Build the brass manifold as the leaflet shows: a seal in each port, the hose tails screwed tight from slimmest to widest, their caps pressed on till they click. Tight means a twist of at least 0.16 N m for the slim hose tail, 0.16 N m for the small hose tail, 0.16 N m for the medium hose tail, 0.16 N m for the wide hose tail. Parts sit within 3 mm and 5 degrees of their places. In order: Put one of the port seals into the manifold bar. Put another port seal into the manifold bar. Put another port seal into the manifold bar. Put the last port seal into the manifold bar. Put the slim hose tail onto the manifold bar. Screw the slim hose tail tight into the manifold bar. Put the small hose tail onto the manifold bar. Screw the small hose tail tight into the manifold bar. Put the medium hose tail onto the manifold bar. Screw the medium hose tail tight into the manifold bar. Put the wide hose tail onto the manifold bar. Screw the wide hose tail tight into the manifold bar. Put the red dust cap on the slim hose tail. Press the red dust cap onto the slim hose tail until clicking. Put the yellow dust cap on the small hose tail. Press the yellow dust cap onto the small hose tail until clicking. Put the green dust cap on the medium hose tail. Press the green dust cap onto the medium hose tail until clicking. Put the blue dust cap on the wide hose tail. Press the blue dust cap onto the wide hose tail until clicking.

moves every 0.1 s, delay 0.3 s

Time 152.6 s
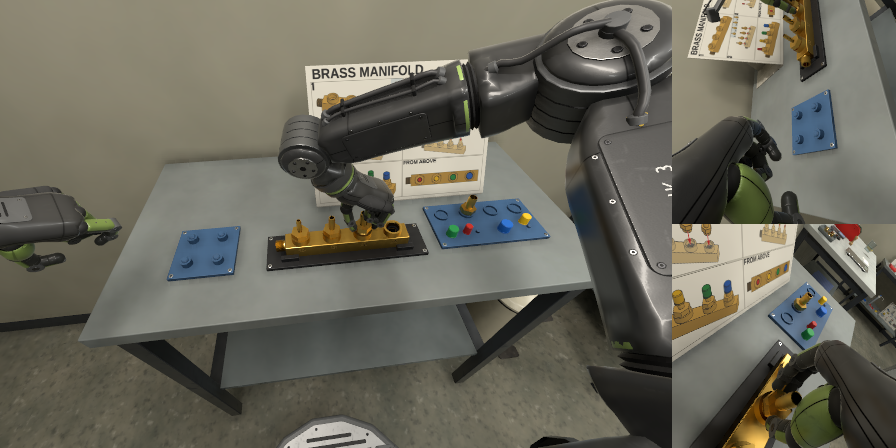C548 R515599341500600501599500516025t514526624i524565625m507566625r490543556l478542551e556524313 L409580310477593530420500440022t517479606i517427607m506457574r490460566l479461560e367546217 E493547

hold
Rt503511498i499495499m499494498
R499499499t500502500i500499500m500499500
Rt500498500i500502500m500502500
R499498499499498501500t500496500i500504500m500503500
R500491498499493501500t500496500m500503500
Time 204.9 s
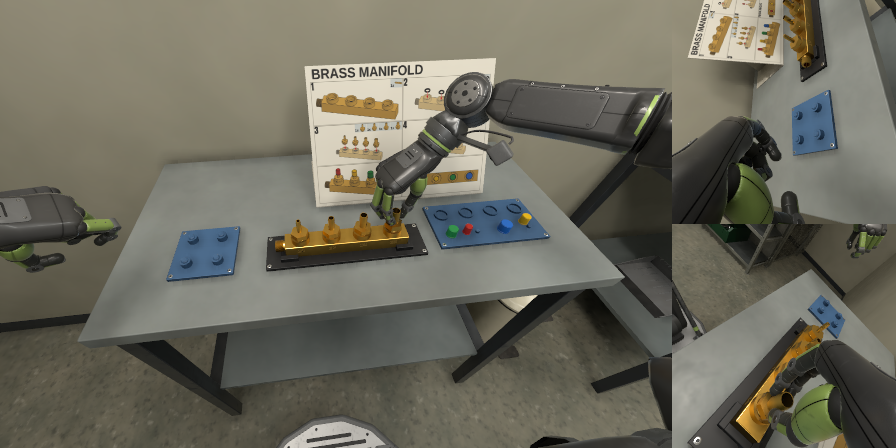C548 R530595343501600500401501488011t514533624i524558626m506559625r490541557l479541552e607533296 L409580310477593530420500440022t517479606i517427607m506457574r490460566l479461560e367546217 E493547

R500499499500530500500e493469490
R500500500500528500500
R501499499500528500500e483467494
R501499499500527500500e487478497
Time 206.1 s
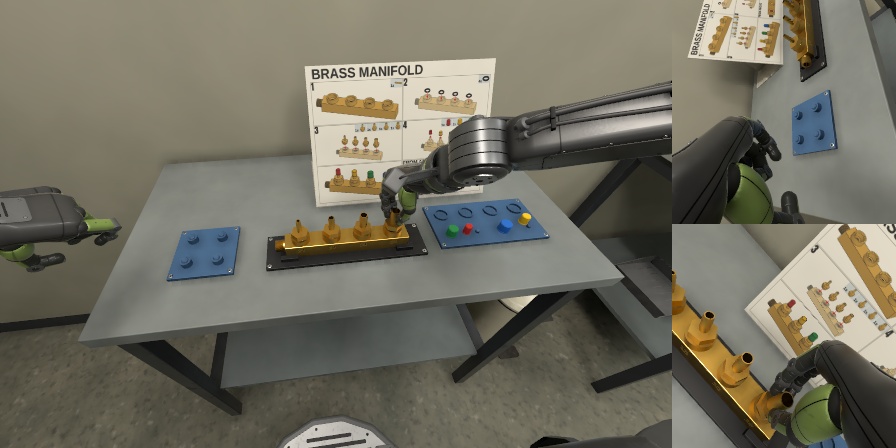C548 R530595342500600499477501597011t515533624i524559626m506559625r490542556l478542551e602518294 L409580310477593530420500440022t517479606i517427607m506457574r490460566l479461560e367546217 E493547

R501499499500556500500e450494521
R501499499500556499500
R501499499500555499500
R501499499499548500500e466501510
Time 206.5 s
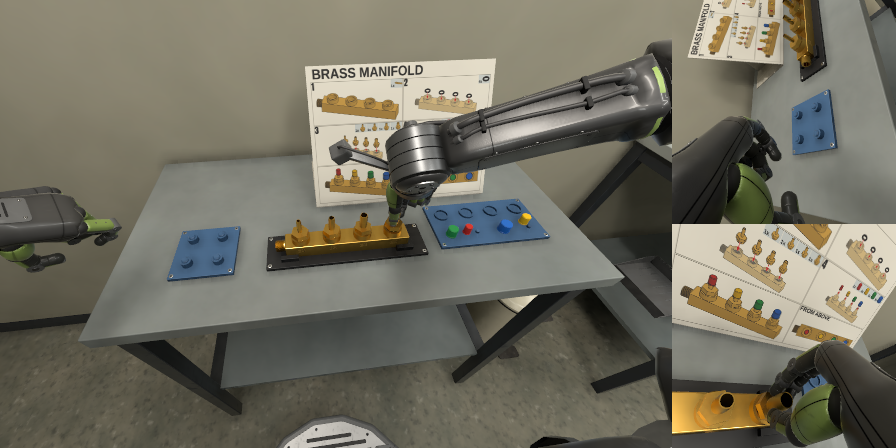C548 R530595342499600500555501583011t515533624i524558626m506559625r490543556l478542551e583516304 L409581310477593530420500440022t517479606i517427607m506457574r490460566l479461560e367546217 E493547

R501499499499539501500
R501499499500525500500
R501499499500511500500
hold
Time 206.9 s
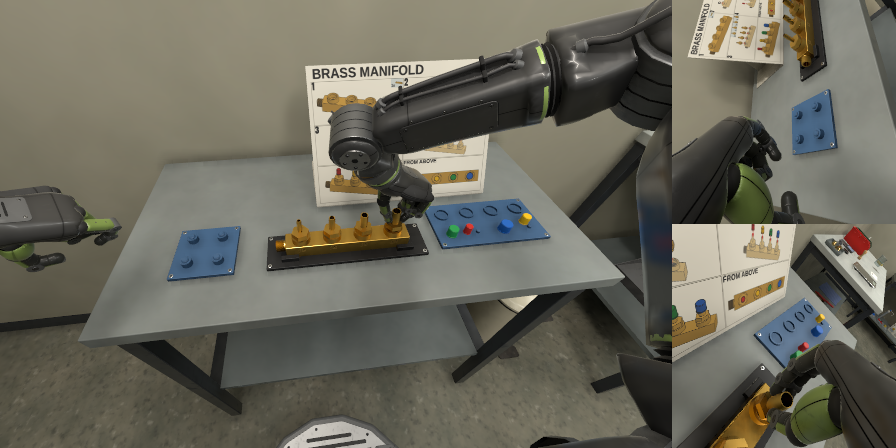C548 R530595342499600500597501523011t515533624i524558626m506559625r490543556l478542551e569517309 L409580310477593530420500440022t517479606i517427607m506457574r490460566l479461560e368546217 E493547

hold
hold
hold
R502499499
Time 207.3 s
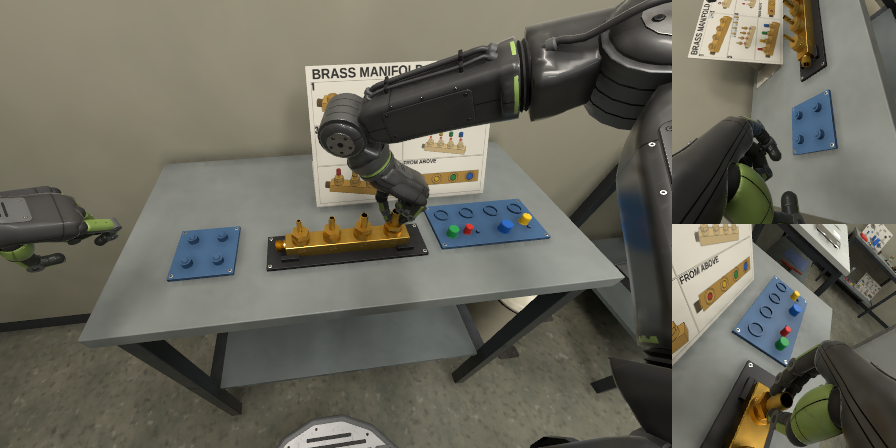C548 R530595342499600500600501508011t516533624i524558626m506559625r490543556l478542551e568518310 L409580310477593530420500440022t517479606i517427607m506457574r490460566l479461560e367546217 E493547

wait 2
R502500499500499500500t502510497i499495498m500496498
R502500499500496500500t501502500i500499500m500499500
R502500499500487500500t500498500i500502500m500502500
R502500499500476500500t500497500i500504500m500504500e510493494
R502500499500463500500t500495500i500508500m500507500r500500501l500500501
R501499500500452500500t499495500r500497503l500498504
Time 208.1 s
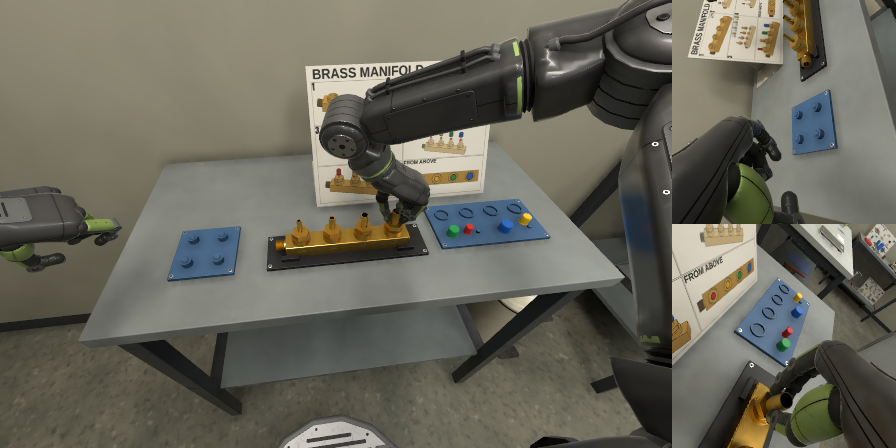C548 R530595342499600500599501517013t516531625i524559626m506559625r490543556l478542551e569517309 L409580310477593530420500440022t517479606i517427607m506457574r490460566l479461560e368546217 E493547

R501498499500448501500t499498500i500503500r500498506l500499503e538495485
R501498499500447501500t499501500r500499504l500499504
R501499499500447501500r500500503
R500500499500447500500i499500500r500500502e553521481
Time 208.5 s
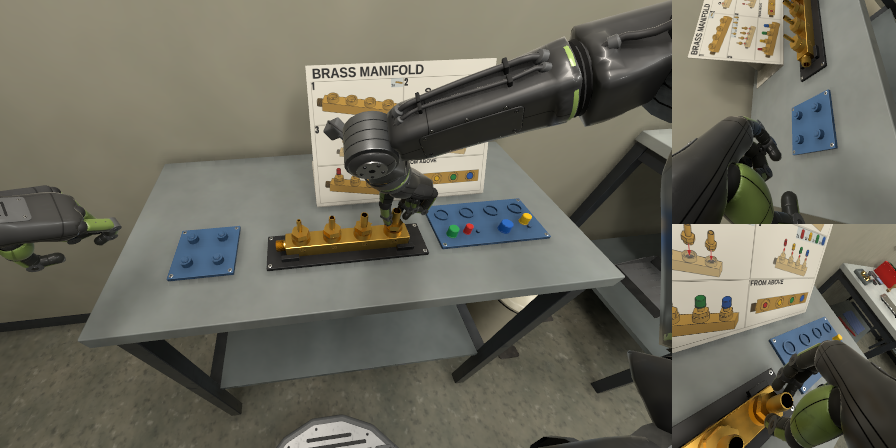C548 R531595342499600499568501573025t515526625i524567626m506566625r490541559l478540554e581514304 L409580310477593530420500440022t517479606i517427607m506457574r490460566l479461560e367546217 E493547

R501499499501448500500r500500502l500500502
R501499500501450501500r500500502
R501499500500455501500r500500502
R501499500500460501500r500500502l501500501e521510484
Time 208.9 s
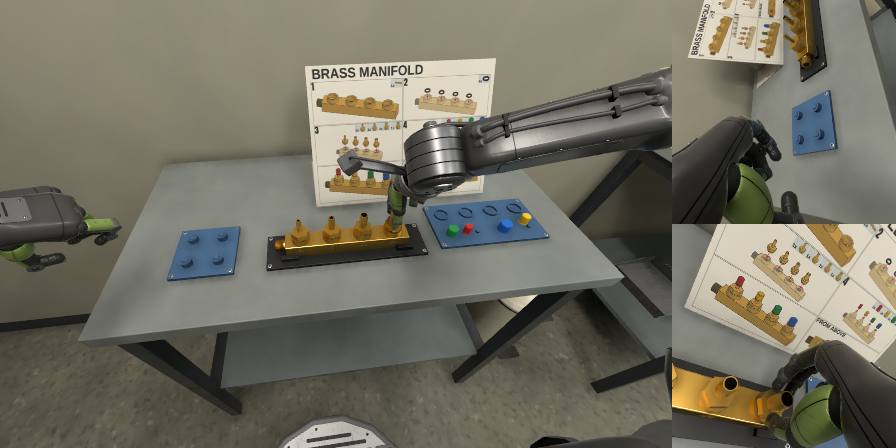C548 R530595342501600499496501600023t515528625i524566626m506566625r490541563l478540556e601521296 L409580310477593530420500440022t517479606i517427607m506457574r490460566l479461560e367546217 E493547

R501499500500463501500r500500502l501499502
R501499500500464501500l501500501e510514495
R501499500500466501500l500499501e509526501
R501499501500466500500e507532505
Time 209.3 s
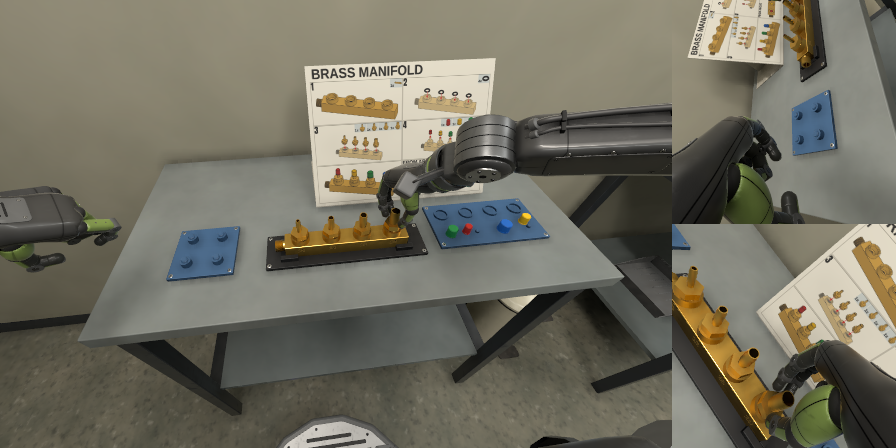C548 R530595342501600500438500579023t515528625i523566626m506566625r490541565l478540558e611527289 L409580310477593530420500440022t517479606i517427607m506457574r490460566l479461560e367546217 E493547

R502499500500462500500l500499501e501536510
R501499499500459500500e494536515
R501500499500455500500
R500500500500450500500
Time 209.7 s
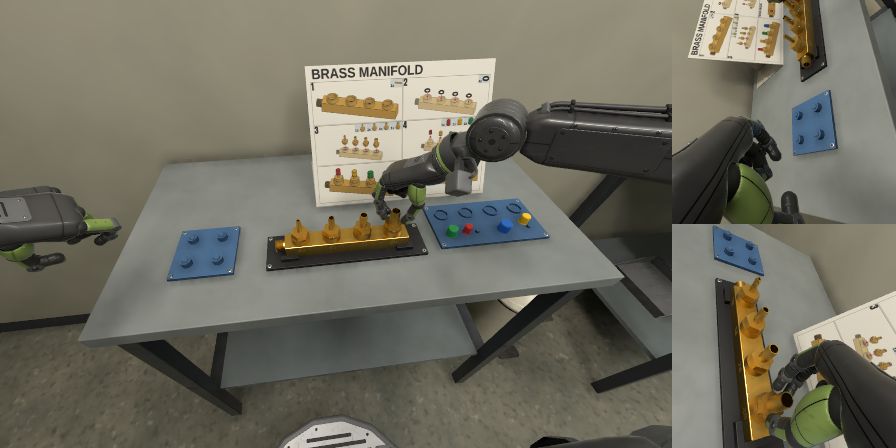C548 R530595343501600500407501537023t515528625i523566626m506566625r490541566l478539559e613539291 L409580310477593530420500440022t517479606i517427607m506457574r490460566l479461560e367546217 E493547

R500499500501447501500
R500499499500446501500
R500499499500447500500e459502528
R500499499501447499500e456493525 Le500500500
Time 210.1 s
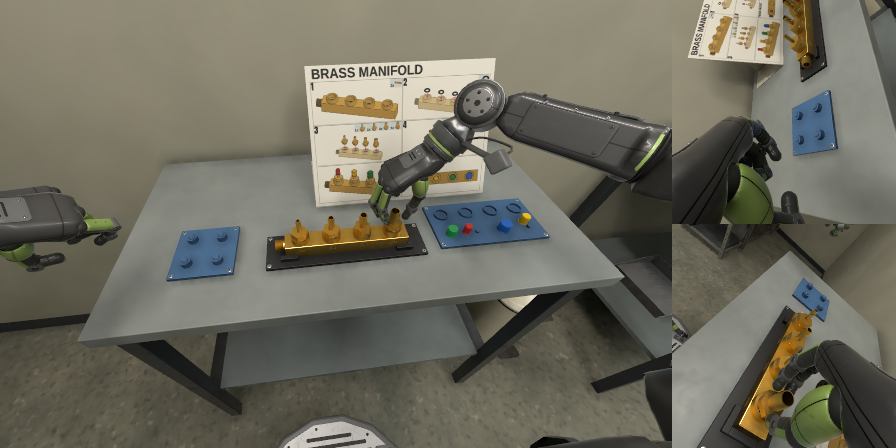C548 R530595343500600500406500467023t515528625i523566626m506566625r490541566l478539560e604548301 L409580310477593530420500440022t517479606i517427607m506457574r490460566l479461560e367546217 E493547

R500499499501447499500
R501500499501447499500e457491518
R501499499501451499500e462481513
R501499500501458498500e468474507
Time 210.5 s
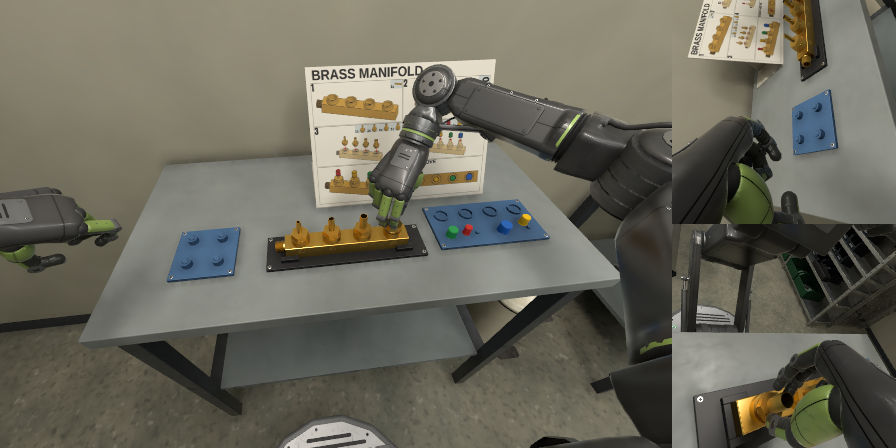C548 R530595342499600500458500409023t515528625i523566626m506566625r490541566l478539560e587547311 L409580310477593530420499440022t517479606i517427607m506457574r490460566l479461560e367546216 E493547

R502498500501470499500e479479503
R502499499500486499500
R502499499
hold
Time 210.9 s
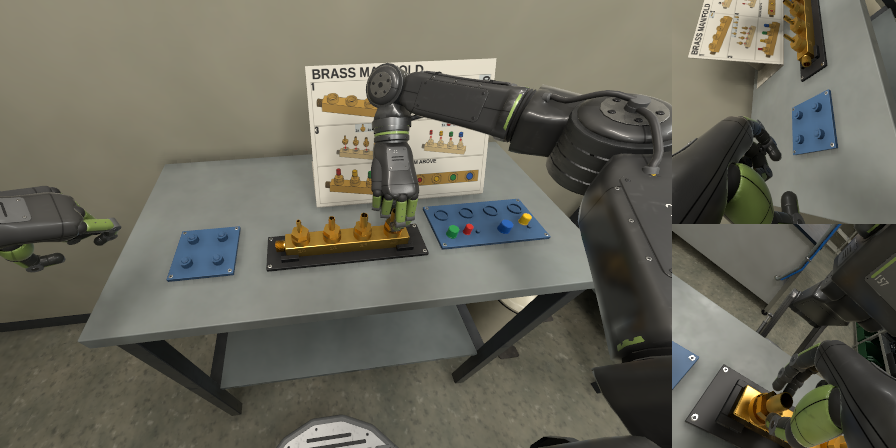C548 R530595342499600500517501401023t515528625i523566626m506566625r490541566l478539560e575539315 L409580310477593530420500440022t517479606i517427607m506457574r490460566l479461560e368546216 E493547

hold
Rt500506500i500494500m500495500
hold
Rt500506500i500494500m500495500
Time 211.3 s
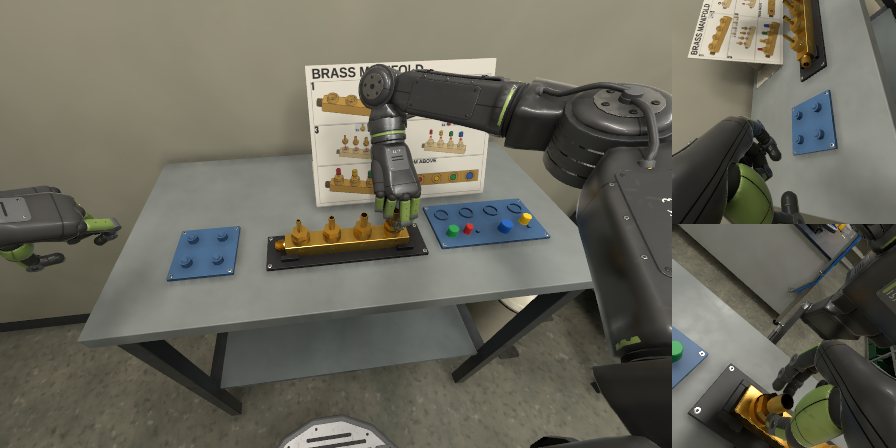C548 R530595342500600500520500402023t515528625i523566626m506566625r490541566l478539560e574539315 L409580310477593530420500440022t517479606i517427607m506457574r490460566l479461560e367546217 E493547

Rt500501499i500493499m500495500
Ri500494499m500495500
Rt500506498i500498499m500499499
Rt501513497i499497499m500498498r500500498l501500499
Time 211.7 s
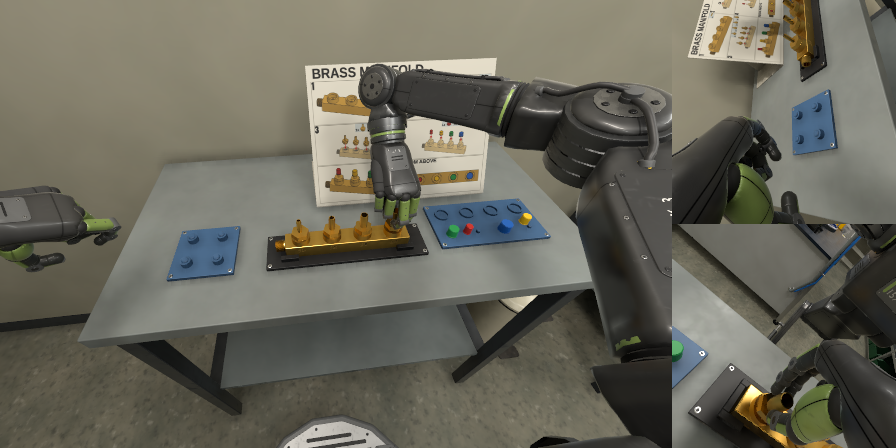C548 R530595342500600500520500402014t515531625i524559626m506560626r490541566l478539560e574539315 L409580310477593530420500440022t517479606i517427607m506457574r490460566l479461560e367546216 E493547

Rt502518495i499495498m500496497r500500497l501500497
R501499499500505500500t502518495i499494498m499494497
R501499498501516500500t502516495i499493497r500500497l501500497e508499498
R501499498501529501500r500500497l501501497
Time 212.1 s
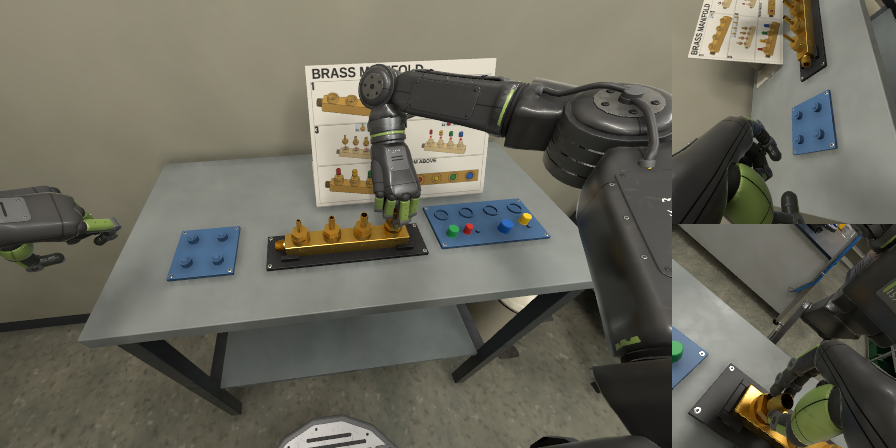C548 R530595342500600500520500402011t515533624i524559626m507560625r490541564l479539558e574539315 L409580310477593530420500440022t517479606i517427607m506457574r490460566l479461560e367546216 E493547

R501499498500542501500e526500492
R501499499500551501500r500500497l500500498
R501499499500554500500l500500498e540499483
R501499499500554500500i498493498r500501497l500500498
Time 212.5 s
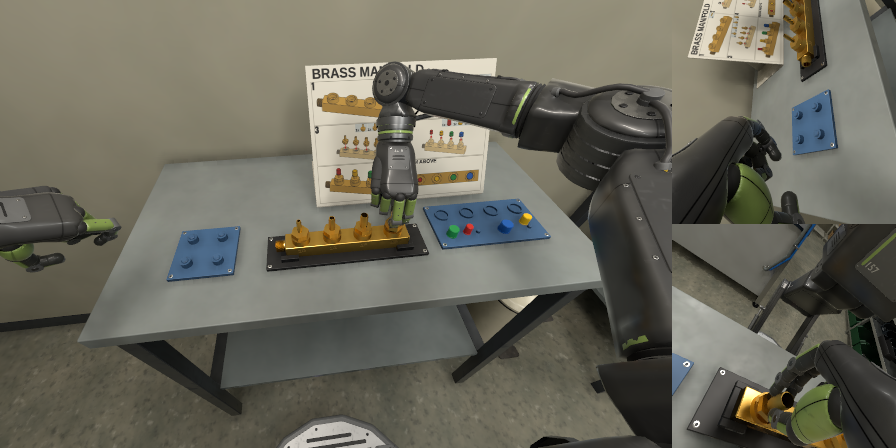C548 R530595342500600501480501402010t514533624i524558625m506559625r490540561l479540555e581539313 L409580310477593530420500440022t517479606i517427607m506457574r490460566l479461560e367546216 E493547

R501499499500554501500e542496475
R501499499500553501500
R500499499501554501500r499501498l500501499e535489470
R500499499501552501500
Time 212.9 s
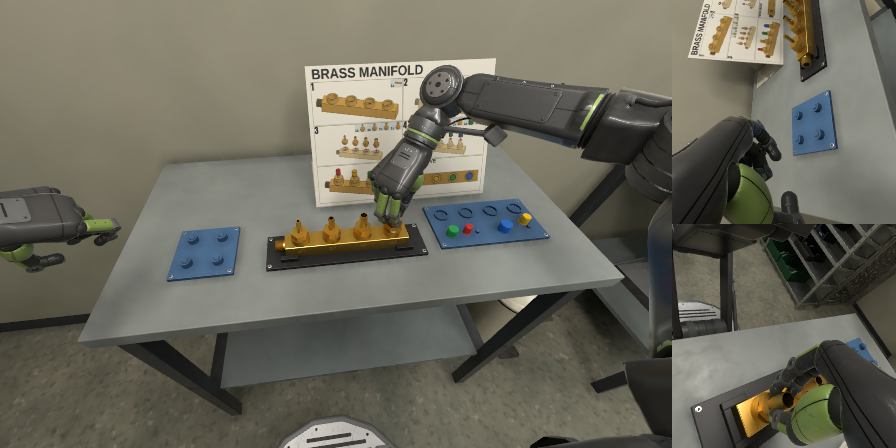C548 R530595342501600500416501446010t514534624i524558625m505560625r490541558l479540552e598538304 L409580310477593530420500440022t517479606i517427607m506457574r490460566l479461560e367546216 E493547

R501499500500546501500e518482477
R500499500500542501500
R500499500500538500500t503515496i498492497r500501499l500501499
R500499500500532500500
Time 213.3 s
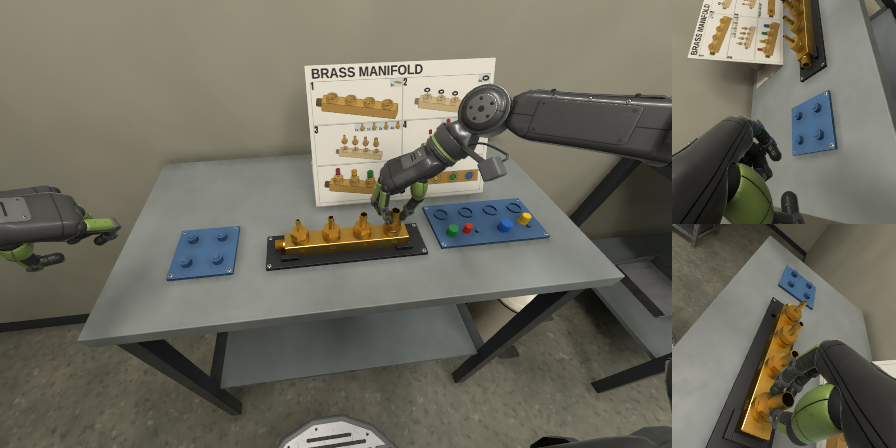C548 R530595343501600500402501518010t514534624i524559625m505560625r490542556l479541551e610532293 L409580310477593530420500440022t517479606i517427607m506457574r490460566l479461560e367546217 E493547

R501499500500530500500
R501500500500530500500e494484497
R501500500500531500500e497499502
R501499500500533500500e499510507
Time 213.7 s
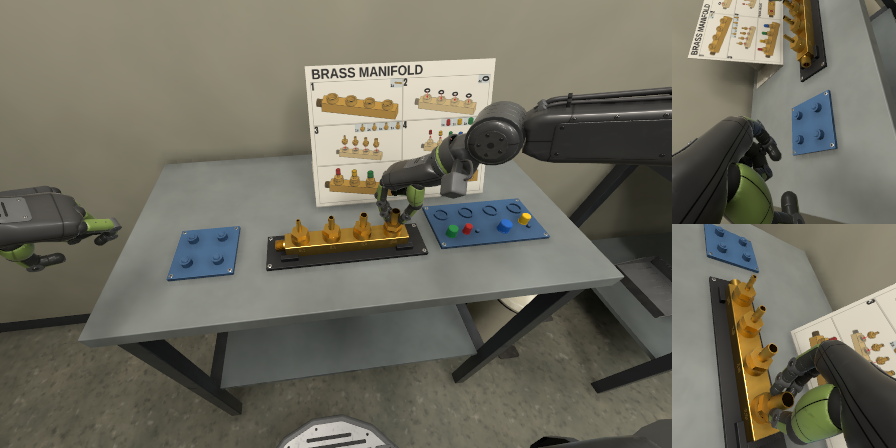C548 R530595343500600500422500563010t514534625i524559625m505560625r490543556l478542550e609522288 L409580310477593530420500440022t517479606i517427607m506457574r490460566l479461560e367546217 E493547

R501499501500535500500e497515513
R501499501500542500500e488514520
R502499501500549500500
R502499500501553500500
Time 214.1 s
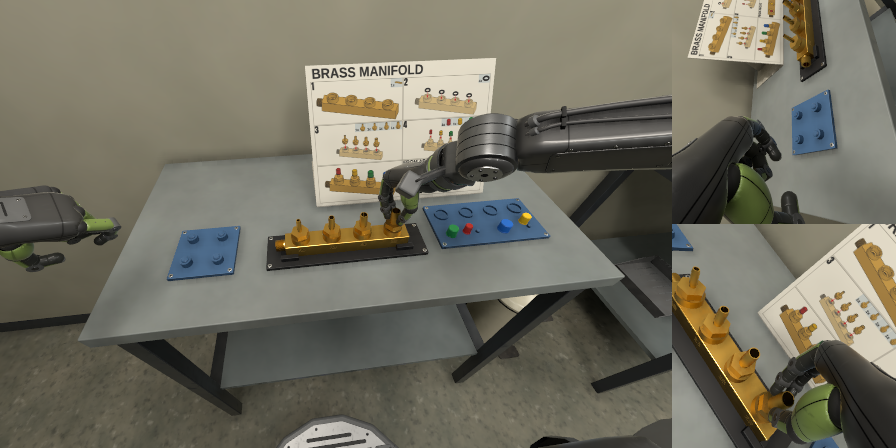C548 R530595342500600499460501592010t515534625i524559625m505560625r490543556l478542550e608524291 L409580310477593530420500440022t517479606i517427607m506457574r490460566l479461560e367546217 E493547

R502499500501554500500e453487526
R502500501500555500500
R502499500499554499500e452493521
R502499500499554499500e454495517
